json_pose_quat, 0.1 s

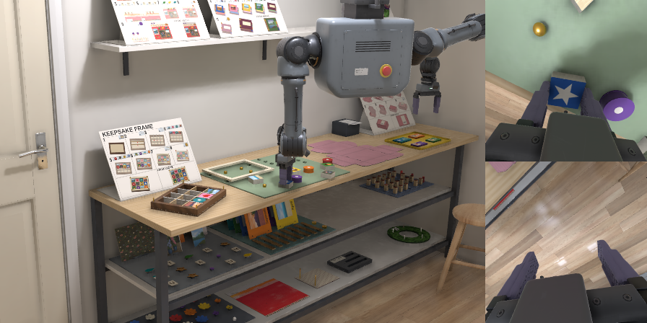R 389 -533 304, 0 0 -100, 0 -100 0, 94. L 362 142 35, 0 0 -100, 74 -67 0, 49. Base. Camera -2161 1072 908, 92 -27 -28, -28 -96 1
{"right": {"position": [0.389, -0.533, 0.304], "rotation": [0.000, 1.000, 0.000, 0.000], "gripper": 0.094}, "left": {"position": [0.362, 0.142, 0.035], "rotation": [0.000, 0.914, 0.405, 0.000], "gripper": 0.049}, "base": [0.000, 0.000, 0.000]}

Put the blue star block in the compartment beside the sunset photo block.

{"left": {"position": [0.362, 0.142, 0.043], "gripper": 0.039}}
